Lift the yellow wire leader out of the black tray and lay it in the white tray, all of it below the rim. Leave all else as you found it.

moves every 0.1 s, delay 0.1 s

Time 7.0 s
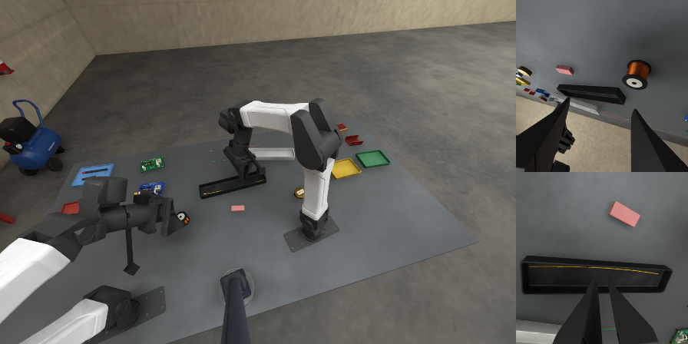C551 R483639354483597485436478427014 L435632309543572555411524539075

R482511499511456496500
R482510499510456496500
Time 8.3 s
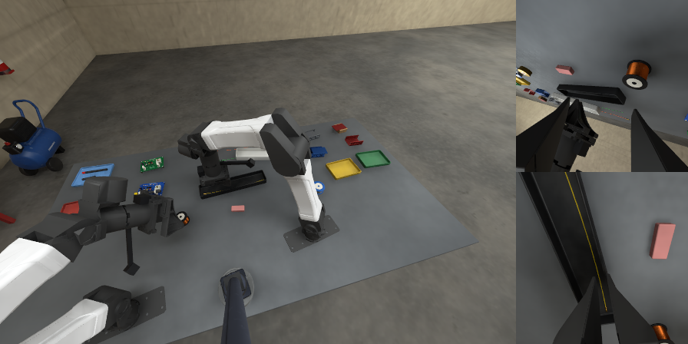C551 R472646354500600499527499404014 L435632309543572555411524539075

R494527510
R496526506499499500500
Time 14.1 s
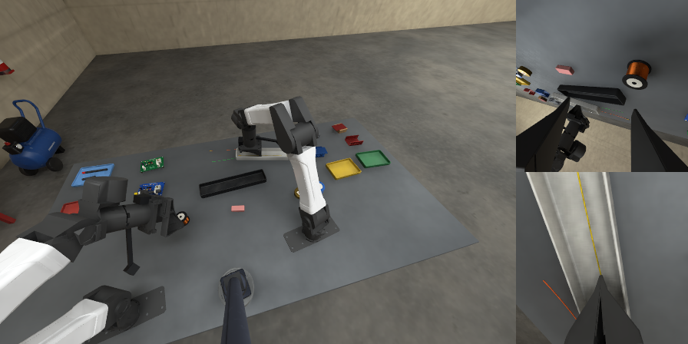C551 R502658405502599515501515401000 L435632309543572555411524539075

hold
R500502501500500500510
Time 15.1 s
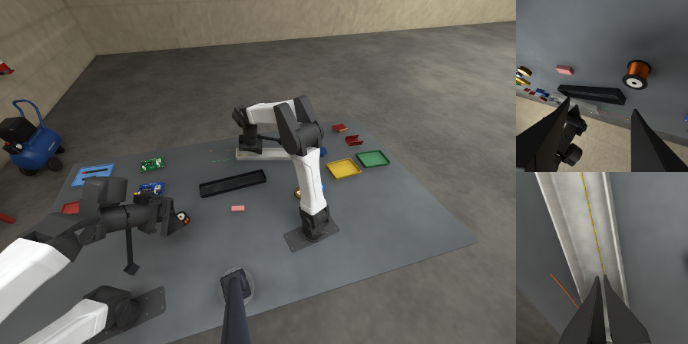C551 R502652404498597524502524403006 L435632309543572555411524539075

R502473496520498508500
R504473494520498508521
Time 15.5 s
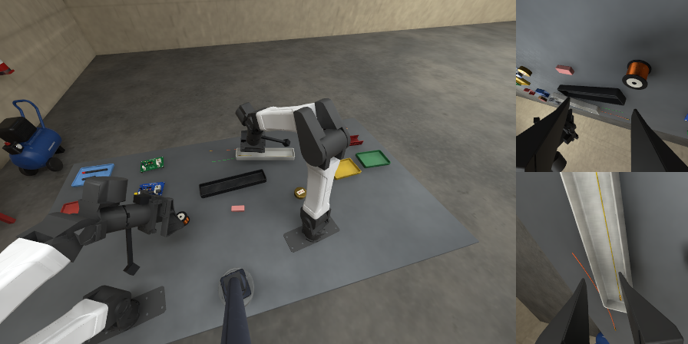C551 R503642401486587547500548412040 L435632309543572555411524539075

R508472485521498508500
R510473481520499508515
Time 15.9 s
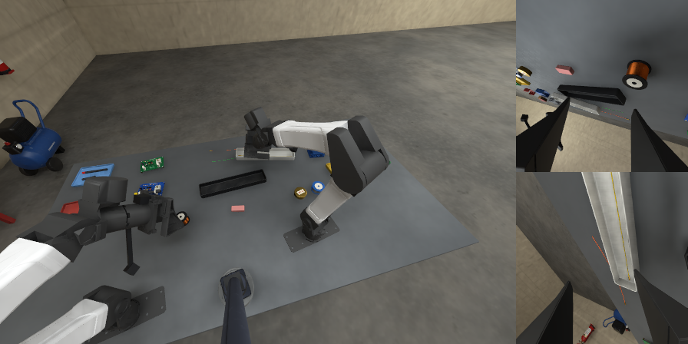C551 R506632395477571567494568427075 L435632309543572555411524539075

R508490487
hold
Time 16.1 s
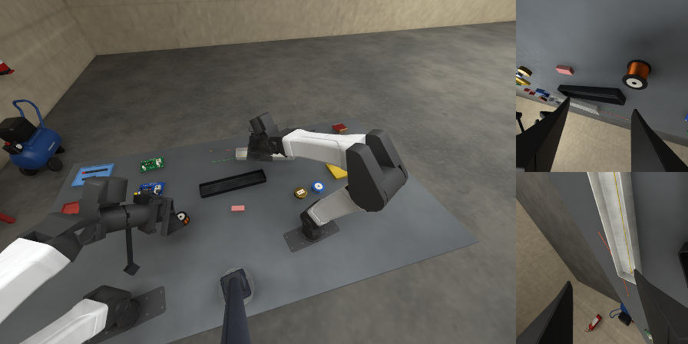C551 R508630392475566571493572431075 L435632309543572555411524539075

R501498499502500500500
hold
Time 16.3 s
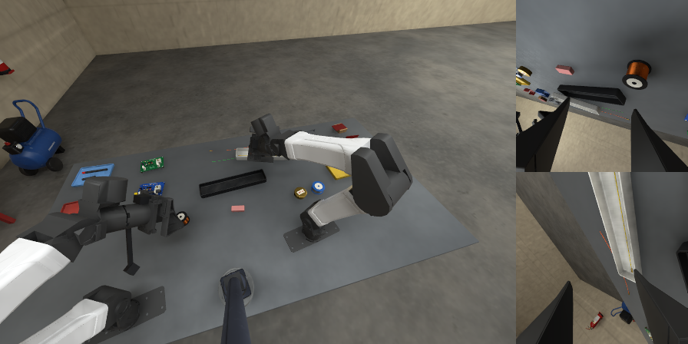C551 R508630391475566571493572431075 L435632309543572555411524539075

hold
hold
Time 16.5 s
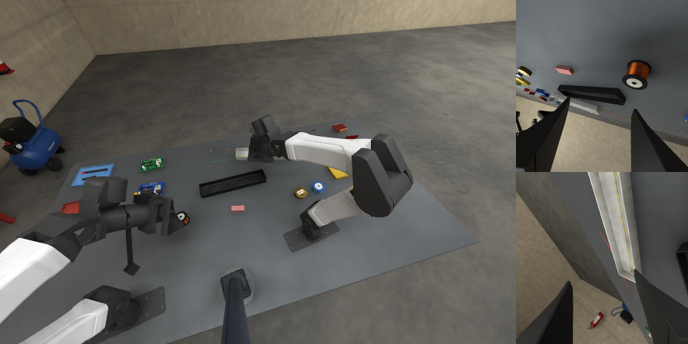C551 R508630391475565571493572431075 L435632309543572555411524539075

hold
hold
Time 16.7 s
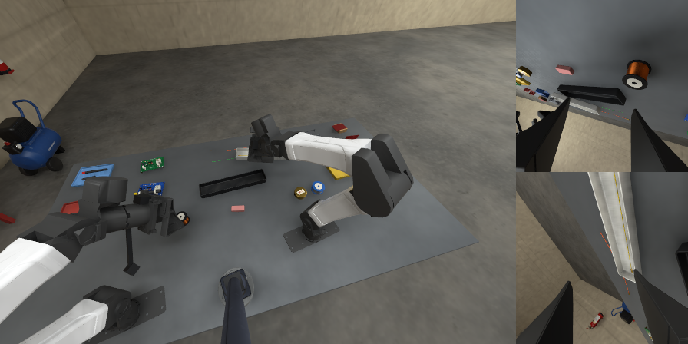C551 R508630391475565571493572431075 L435632309543572555411524539075

hold
hold
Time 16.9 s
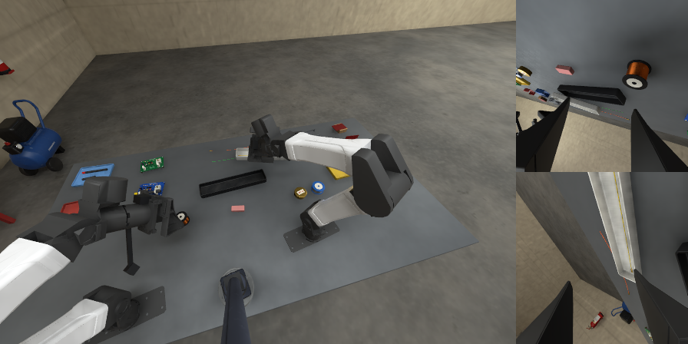C551 R508630391475565571493572431075 L435632309543572555411524539075

hold
hold
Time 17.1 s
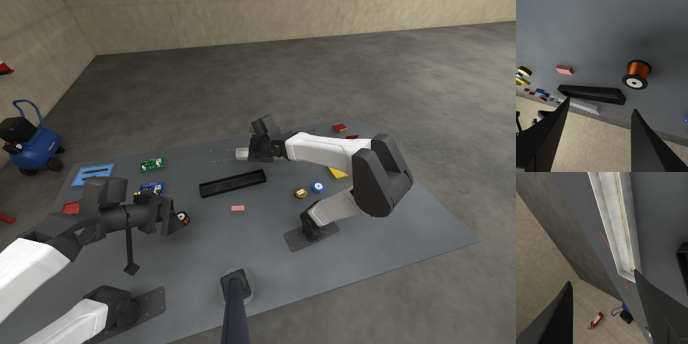C551 R508630391475565571493572431075 L435632309543572555411524539075

done
